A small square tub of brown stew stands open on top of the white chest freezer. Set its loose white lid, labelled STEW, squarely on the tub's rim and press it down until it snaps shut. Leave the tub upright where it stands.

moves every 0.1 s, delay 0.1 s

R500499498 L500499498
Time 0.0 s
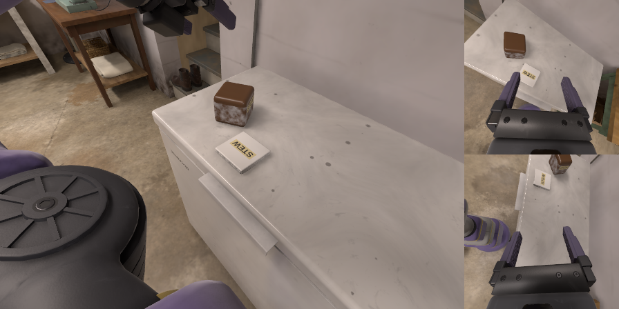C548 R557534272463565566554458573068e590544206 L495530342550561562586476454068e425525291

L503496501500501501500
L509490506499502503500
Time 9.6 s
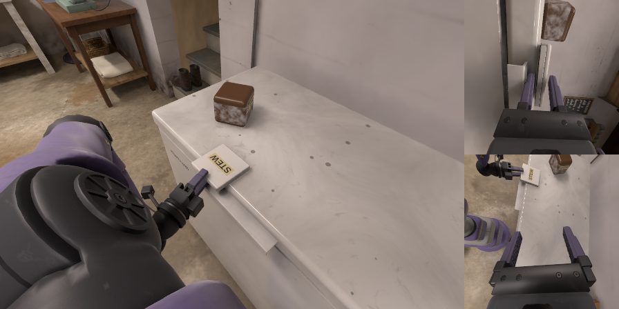C548 R557534272463565566554458573068e590544206 L487609334552500586500400500023e445559310

hold
hold
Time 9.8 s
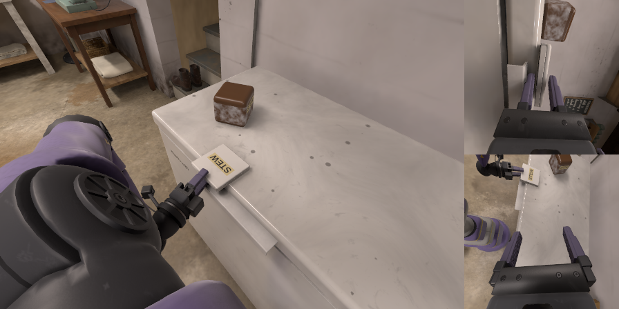C548 R557534272463565566554458573068e590544206 L487609334552500586500400500022e445559311

hold
hold
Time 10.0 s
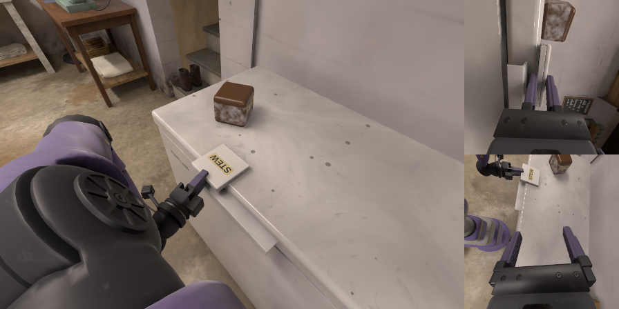C548 R557534272463565566554458573068e590544206 L487609334552500586500400500014e445559310

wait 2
L500492499
L500483500
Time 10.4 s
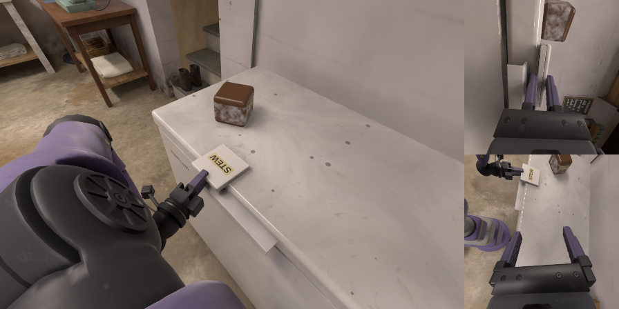C548 R557534272463565566554458573068e590544206 L487609334552500586500400500014e445559310

L501475502500499500500
L502468506
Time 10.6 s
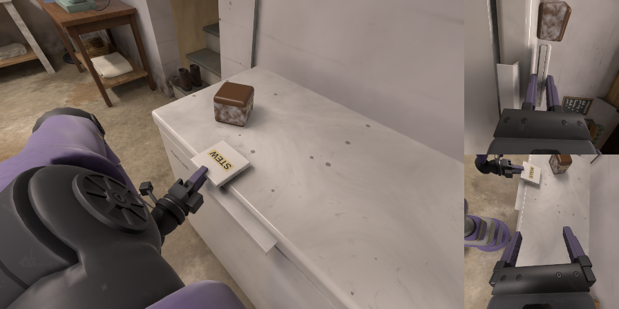C548 R557534272463565566554458573068e590544206 L487605335551501586501400500014e444556311

L503462512499497500500
L504459517498494500500
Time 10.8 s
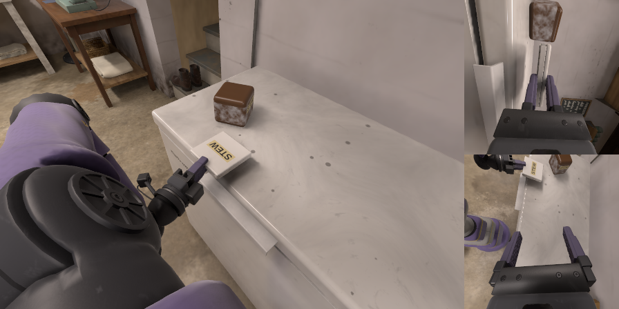C548 R557534272463565566554458573068e590544206 L487597337550501587501400501014e441550310

L506461523498491500500
L507464528498489500500
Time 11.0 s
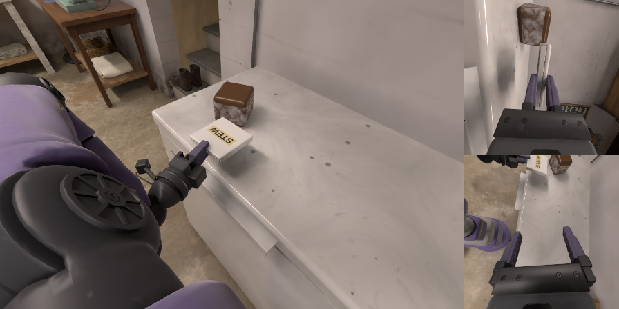C548 R557534272463565566554458573068e590544206 L488588342545503589501400503014e437542309

L508470533497488501500
L509475536496486501500
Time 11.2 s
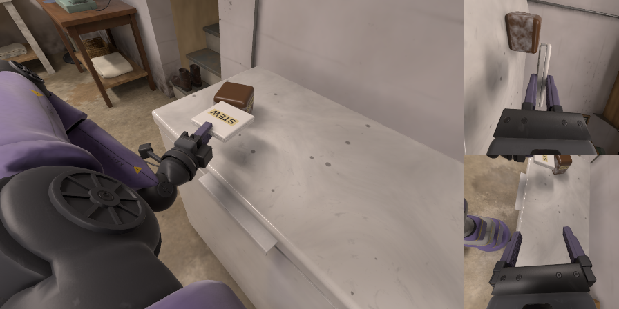C548 R557534272463565566554458573068e590544206 L490581349537505593501400505014e436538308

L509481539495485501500
L510487541495485501500
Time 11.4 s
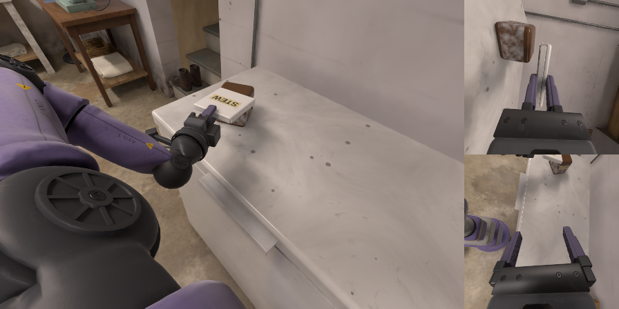C548 R557534272463565566554458573068e590544206 L492576357526509596501400509014e436537308

L511493542495486501500
L511498542496487501500
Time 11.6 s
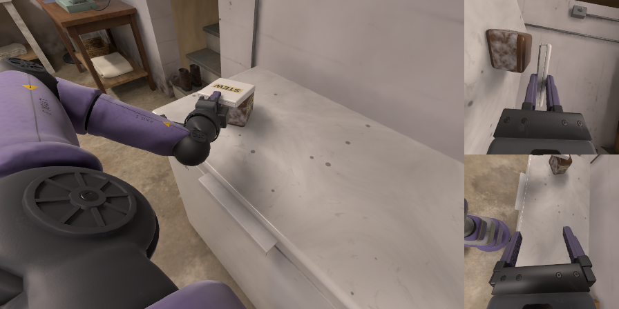C548 R557534272463565566554458573068e590544206 L495574367516513598501401513014e438539310

L510502536497489501500
L509504530498492501500
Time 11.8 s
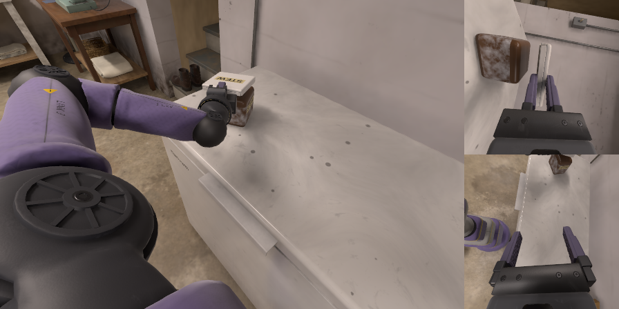C548 R557534272463565566554458573068e589544205 L497574376507515599500401516014e443543313

L506504521
L504502513499499500500
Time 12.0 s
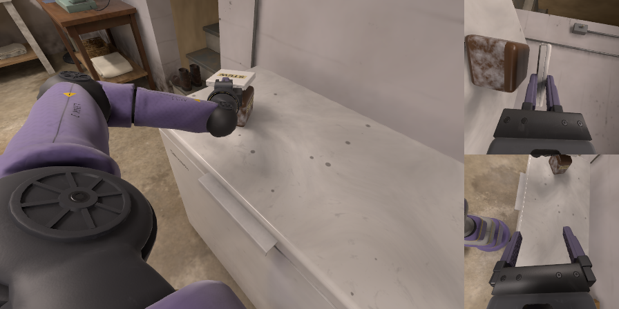C548 R557534272463565566554458573068e589544205 L499575383502517599500401517014e448546316

L502501505
hold
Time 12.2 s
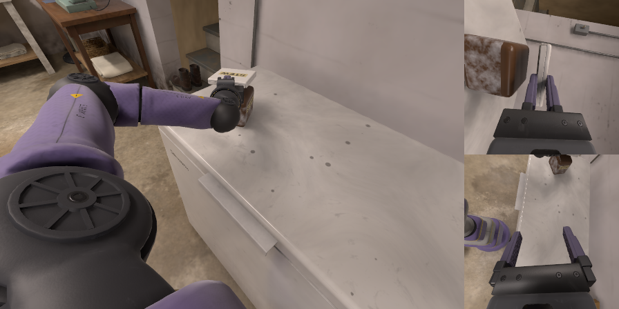C548 R557534271463565566554458573068e589544205 L499576385501518598500402518014e450547317

hold
L500504498
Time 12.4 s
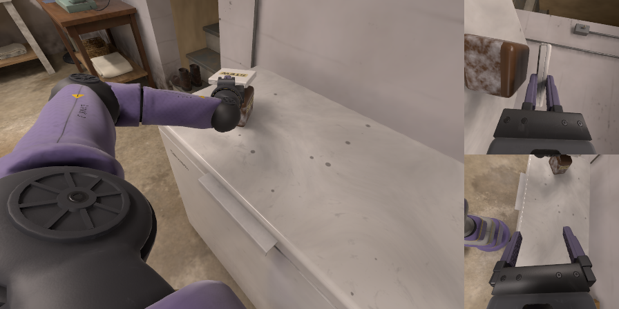C548 R557534272463565566554458573068e589544205 L499576385501518598500402518014e451547317

L500508498
L501508498
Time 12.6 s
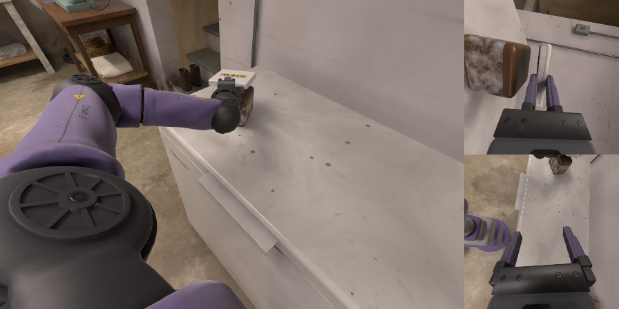C548 R557534272463565566554458573068e589544205 L499577385501518598500402518014e451548317

L501507498
L500507498
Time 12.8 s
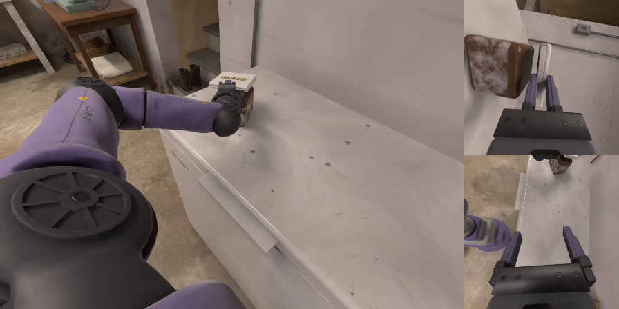C548 R557534272463565566554458573068e589544205 L500579385501518598500402518014e452549317

L499507498
L501504496
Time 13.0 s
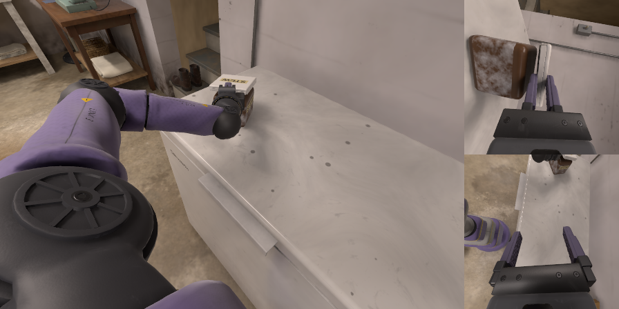C548 R557534272463565566554458573068e589544205 L500581385501518598500402518014e452549317

L503501495
L502501495502500502500
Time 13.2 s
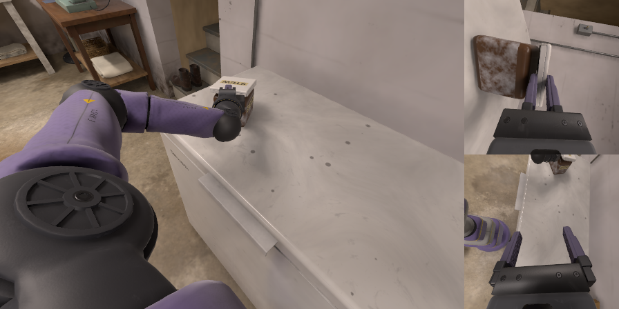C548 R557534272463565566554458573068e589544205 L500582385501518598500402518014e452550317

L499501495503501505510
L499499496501501504506
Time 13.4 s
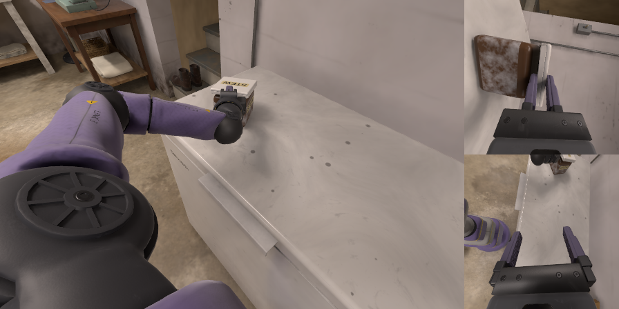C548 R557534272463565566554458573068e589544205 L500583384501516599502401516014e453550317

L499497497
L498499494
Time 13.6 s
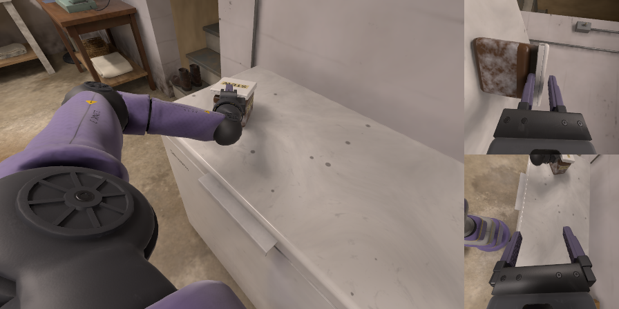C548 R557534271463565566554458573068e589544205 L500582384501516599505401515020e453550317

L497499491
L498501492
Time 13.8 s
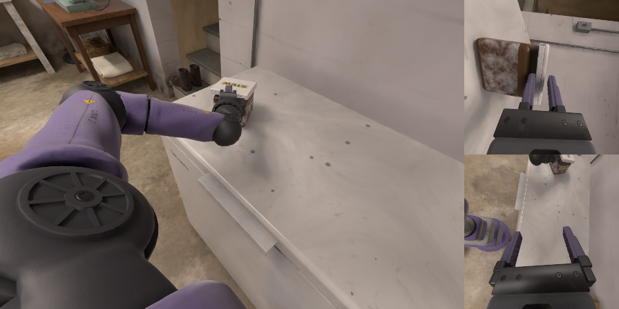C548 R557534272463565566554458573068e589544205 L500582382501516599505401516020e452550317

L499503495
L499505497
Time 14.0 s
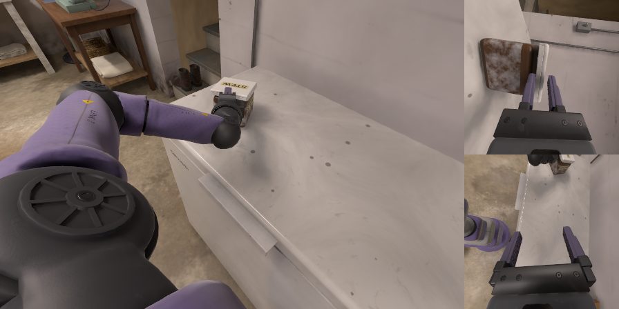C548 R557534272463565566554458573068e589544205 L500583381501516599505401516020e451550317

L498505496
L497503492
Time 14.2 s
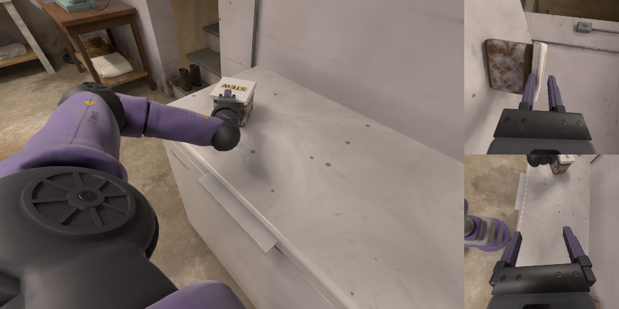C548 R557534272463565566554458573068e589544205 L499584381501516599505401516020e452550317

L496500489
L498499492
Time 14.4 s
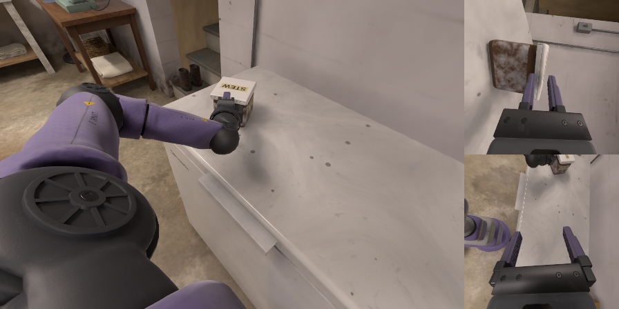C548 R557534272463565566554458573068e589544205 L499585379501516599505401516020e451551316

hold
hold
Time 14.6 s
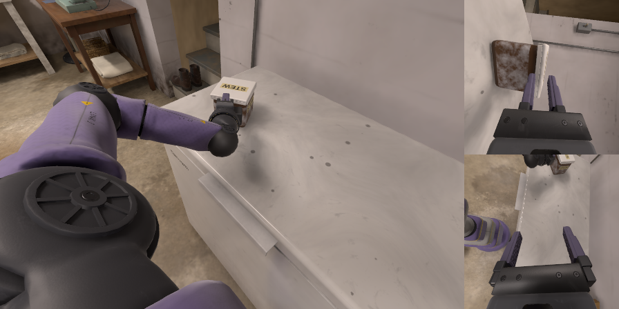C548 R557534272463565566554458573068e589544205 L498585378501516599505401516020e450550316

hold
L500488500496500500495
L500479502490501501486
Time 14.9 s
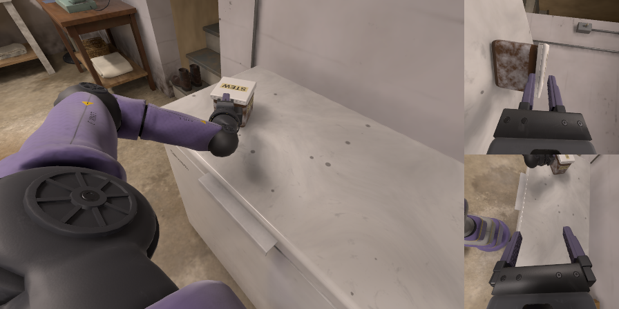C548 R557534272463565566554458573068e589544205 L498585378501516599505401516020e451550316

L501478505482502501500
L503481510476503501485
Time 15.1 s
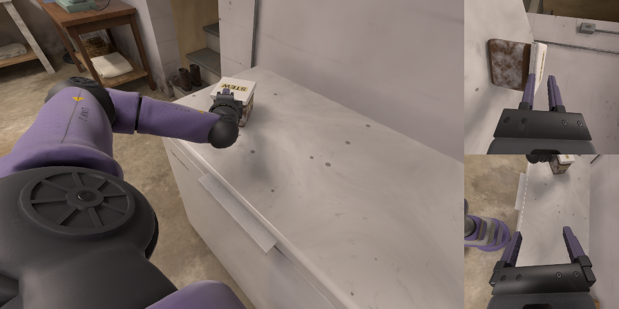C548 R557534272463565566554458573068e589544205 L498581379502523597506403523015e449547316

L505486513474503501500
L505491514474503501500
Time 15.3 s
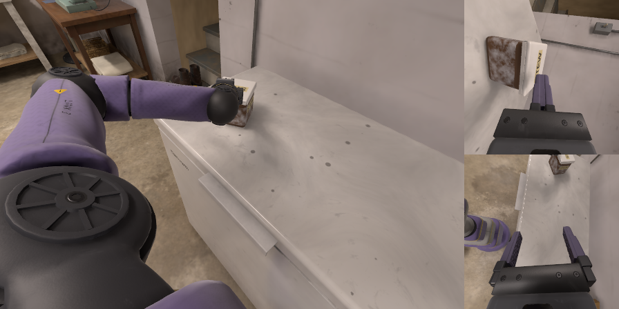C548 R557534272463565566554458573068e590544205 L499577381503540591507409540000e448544316

L506497516474503500500e521497510
L506502517474503500500
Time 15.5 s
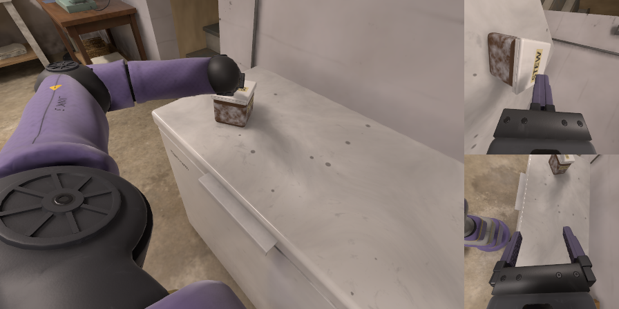C548 R557534272463565566554458573068e589544205 L500575385504558582509418557000e450543317

L507507516477503501500
L507512514481503501500
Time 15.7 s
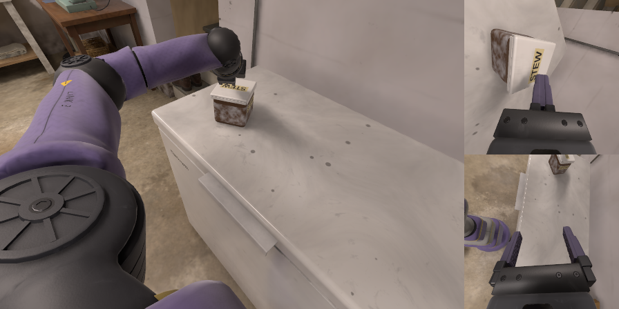C548 R557534272463565566554458573068e589544205 L501575390506573569510431572000e456542320

L505514510489501500500
L502514506496500500500
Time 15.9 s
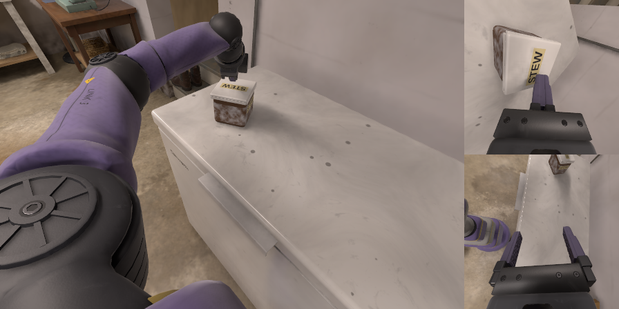C548 R557534271463565566554458573068e589544205 L503578393508582557512443581000e464542322

L500511502499500501500
L499508499
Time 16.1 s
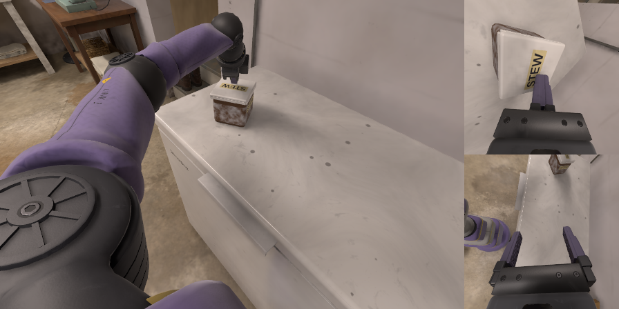C548 R557534271463565566554458573068e589544205 L504581395508584553512446583000e468543322

L499507498
L499506498
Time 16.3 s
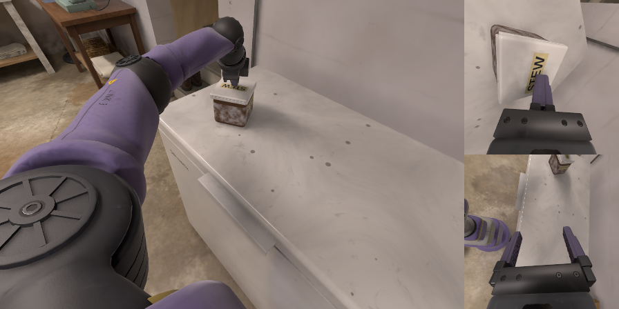C548 R557534271463565566554458573068e589544205 L504583396508584553512446584000e470544323

L500507498
L500509498
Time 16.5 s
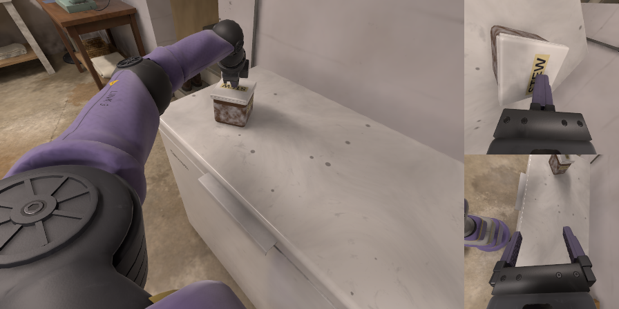C548 R557534272463565566554458573068e589544206 L504584396508584554512446583000e470544323

L499509498
hold
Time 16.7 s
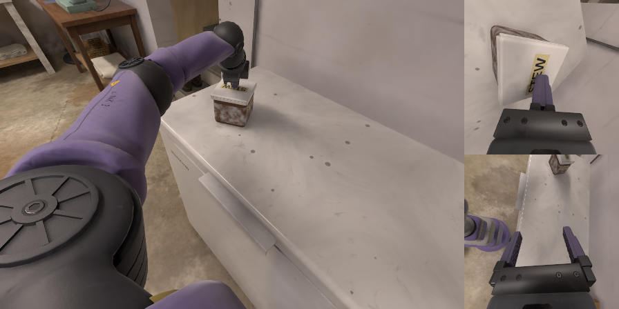C548 R557534272463565566554458573068e590544206 L504584397508584554512445583000e470545324

hold
hold
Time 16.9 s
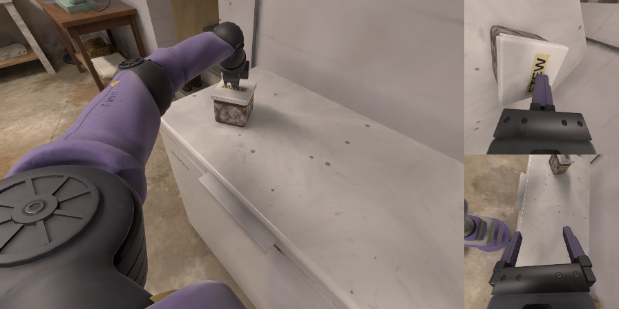C548 R557534272462565566554458573068e590544206 L504584397508583555512445583000e470545324

L499498498
L499487496498500500531
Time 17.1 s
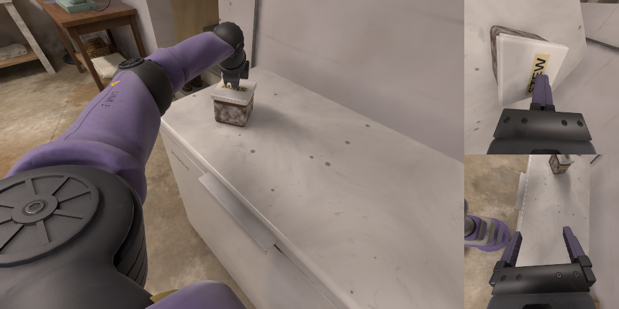C548 R557534272462565566554458573068e590544206 L504584397508584554512445583000e470545324

L498472491
L495462482500500500540
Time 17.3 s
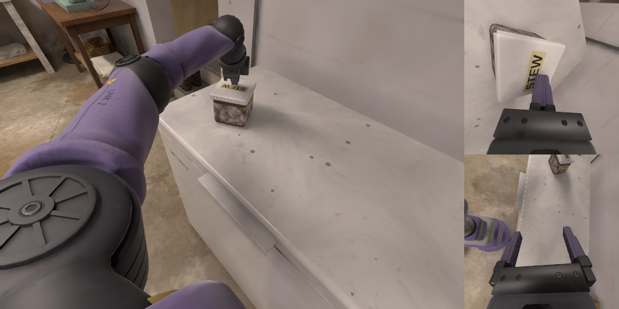C548 R557534272462565566554458573068e589544205 L504580395508584553512446584006e469543322

L493466471500500500540
L491475463500500500540
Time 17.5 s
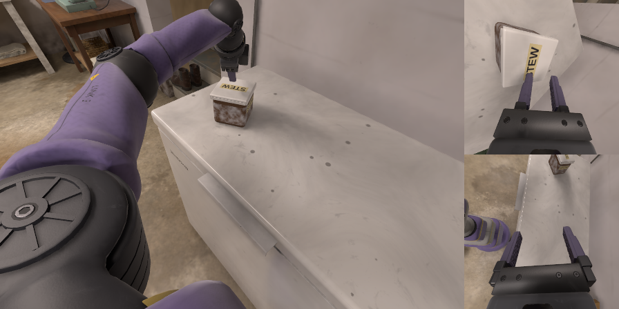C548 R557533271463565566554458573068e589544205 L503572391508584553512446583035e465541322

L491484459
L491490459
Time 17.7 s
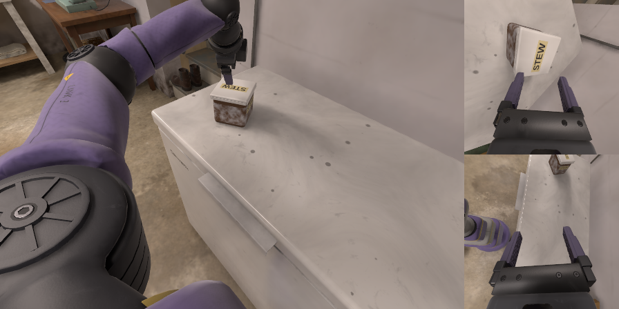C548 R557533271462565566554458573068e589544205 L501567383508584554512446583064e458539321

L492494464
L493496471
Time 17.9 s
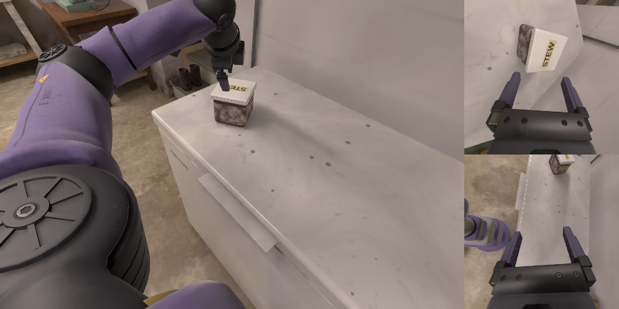C548 R557534272462565566554458573068e589544205 L500565374508584554512446583068e452539318

L496498483
L499500493
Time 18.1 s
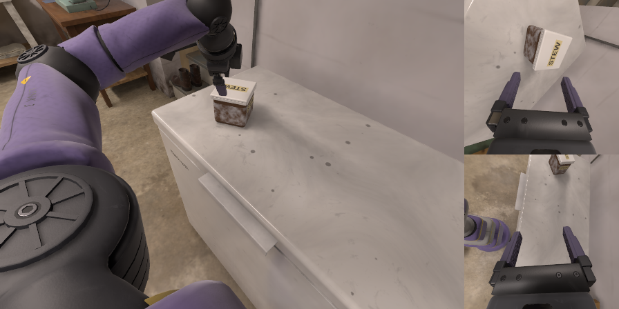C548 R557534272462565566554458573068e590544206 L498565369508584554512446583068e448538316

hold
hold
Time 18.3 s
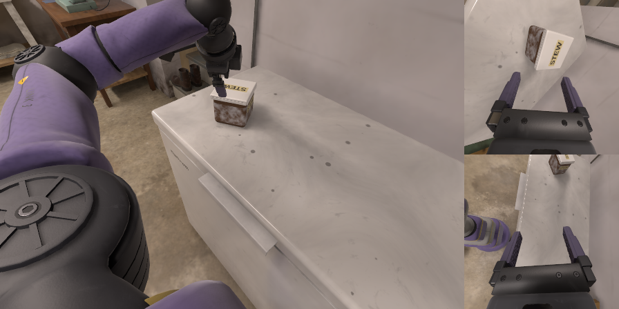C548 R557534272463565566554458573068e590544206 L498565369508584553512446583068e447538316

hold
hold
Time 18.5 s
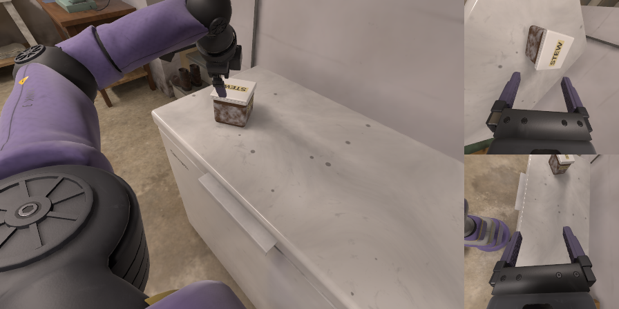C548 R557534272463565566554458573068e589544205 L498565369508584553512446584068e447538316

hold
hold
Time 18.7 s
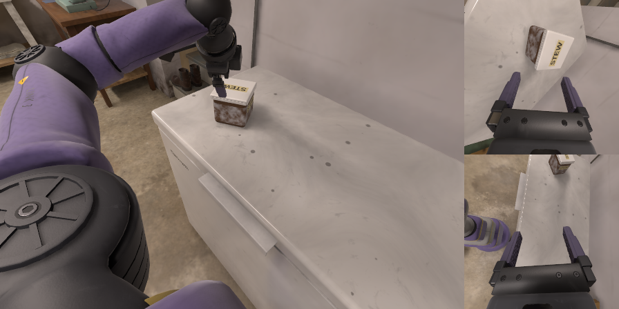C548 R557534272463565566554458573068e589544205 L498565369508584553512446584068e447538316

hold
hold
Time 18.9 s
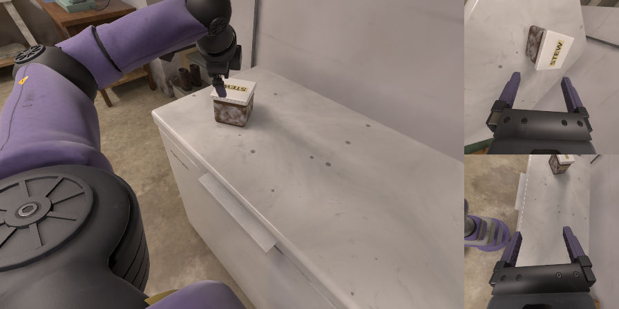C548 R557534272463565566554458573068e589544205 L498565369508584553512446584068e447538316

hold
hold
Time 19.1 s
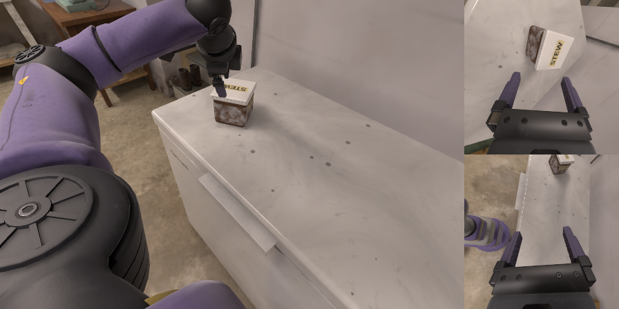C548 R557534272463565566554458573068e589544205 L498565369508584553512446584068e447538316

done
